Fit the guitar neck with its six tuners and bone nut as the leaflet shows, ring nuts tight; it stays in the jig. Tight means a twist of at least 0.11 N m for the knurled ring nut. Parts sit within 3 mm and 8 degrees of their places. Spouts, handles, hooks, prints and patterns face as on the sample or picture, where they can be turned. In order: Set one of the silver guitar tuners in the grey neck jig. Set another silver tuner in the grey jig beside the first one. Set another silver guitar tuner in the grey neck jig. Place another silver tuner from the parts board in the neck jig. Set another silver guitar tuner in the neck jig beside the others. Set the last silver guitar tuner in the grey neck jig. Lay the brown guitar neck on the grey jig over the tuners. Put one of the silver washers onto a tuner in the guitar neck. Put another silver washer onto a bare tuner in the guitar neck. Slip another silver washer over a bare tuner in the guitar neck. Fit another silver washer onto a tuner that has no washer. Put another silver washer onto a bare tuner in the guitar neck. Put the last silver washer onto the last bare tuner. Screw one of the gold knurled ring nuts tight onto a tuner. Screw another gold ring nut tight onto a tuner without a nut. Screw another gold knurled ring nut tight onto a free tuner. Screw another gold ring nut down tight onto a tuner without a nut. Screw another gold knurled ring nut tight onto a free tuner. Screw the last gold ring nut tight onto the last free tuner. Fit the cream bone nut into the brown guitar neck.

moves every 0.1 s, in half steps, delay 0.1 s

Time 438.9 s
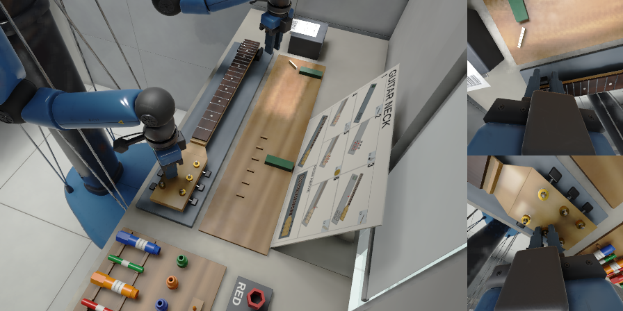C555 R465673357500600500546500411014e388628372 L535665470500600500428500431023e457624472

R500498500500508500500
R500500500500544500500
R500500500500580500500
R500500500500598500500
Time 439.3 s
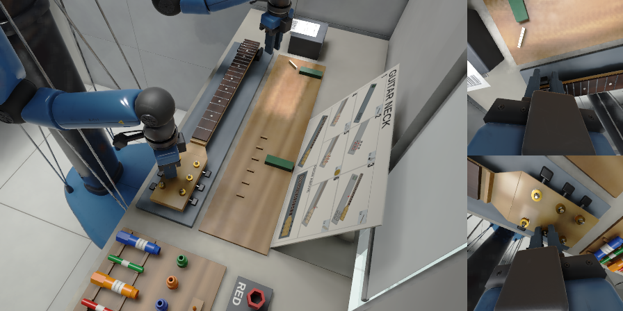C555 R465673358500600500525500403014e388628372 L535665470500600500428500431023e457624472

R500500500500602500500
R500500500500600500500
R500500500500600500500
R500500500500600500500
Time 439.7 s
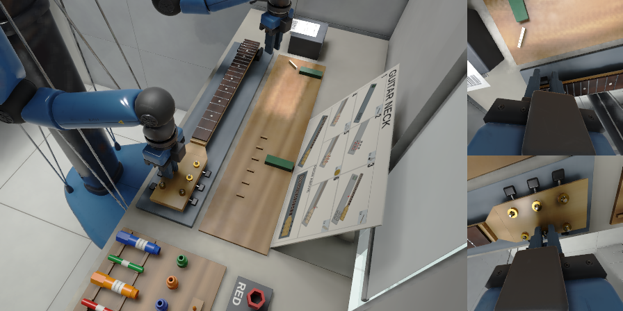C555 R465673358500600500450500413014e388628372 L535665470500600500428500431023e457624472

R500500500500602500500
R500500500500602500500
R499500498500602500500
R499500498500602500500
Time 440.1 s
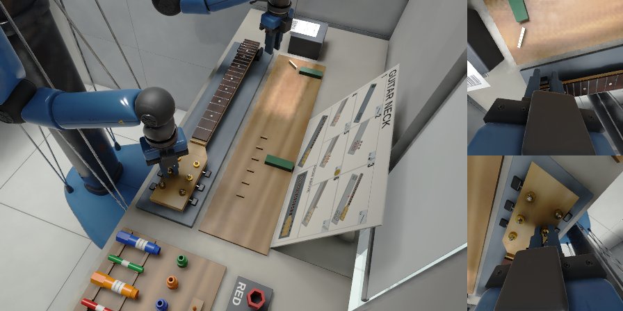C555 R465673358500600500404500472014e388628372 L535665470500600500428500431023e457624472

R499500498500596500500
R500500500500560500500
hold
R500500500500504500500
